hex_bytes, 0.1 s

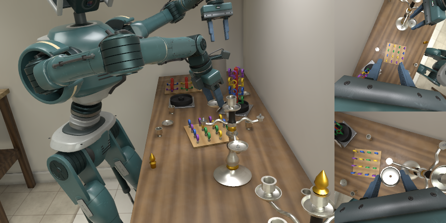R 120 408 956, 30 94 17, 48 0 -88, 53. L 175 253 1193, 5 94 -33, -99 0 -15, 44. Base. Camera 1439, -4 41 91, 100 10 0

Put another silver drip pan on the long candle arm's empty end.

83D80882A8008008009C9800800800800800800989800800800
